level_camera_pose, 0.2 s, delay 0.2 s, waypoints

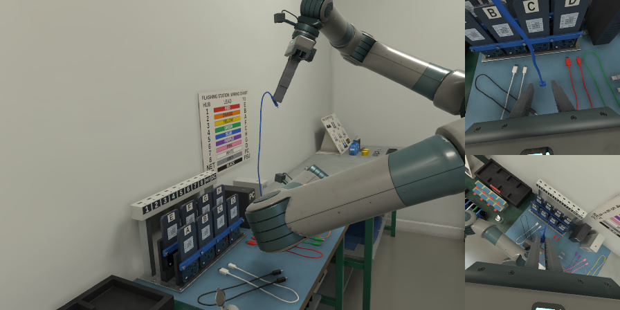R 127 51 979, -42 91 0, 0 0 100, 12. L 79 491 980, -52 81 26, 46 1 89, 46. Base. Camera 566, -1 21 98, 100 5 0
R532513495458591500500500600012 L520623495448581526546501589046 B500500500

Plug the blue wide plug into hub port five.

R532513495459591500500500600000 L517624496447581526546501589046
